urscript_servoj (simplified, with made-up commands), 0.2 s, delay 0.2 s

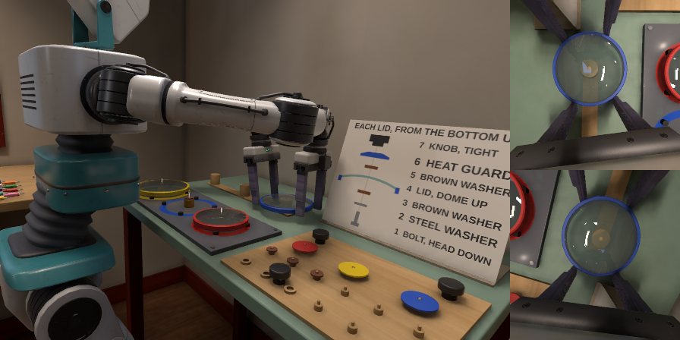R joints 81 47 -82 79 84 -91 -65, 538 -312 27, -1 1 -100, 99 11 -1, 86. L joints 83 -16 -85 41 85 -81 -26, 521 -151 23, 2 -17 -99, -99 -11 0, 85. Torso joints 361. Base. Camera -190 -850 308, 67 71 -19, 73 -68 4
right: servoj([1.4125, 0.8169, -1.4238, 1.3733, 1.4696, -1.5832, -1.1318])
right: rq_move(84)
left: servoj([1.4501, -0.2872, -1.4880, 0.7224, 1.4830, -1.4115, -0.4624])
left: rq_move(85)
set_torso([0.361])
set_base([0.000, 0.000, 0.0000])

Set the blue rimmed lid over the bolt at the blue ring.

right: servoj([1.4400, 0.8139, -1.4073, 1.3865, 1.4885, -1.6208, -1.1200])
right: rq_move(85)
left: servoj([1.4802, -0.2860, -1.4643, 0.7384, 1.4909, -1.4339, -0.4473])
set_base([0.000, 0.000, -0.0002])
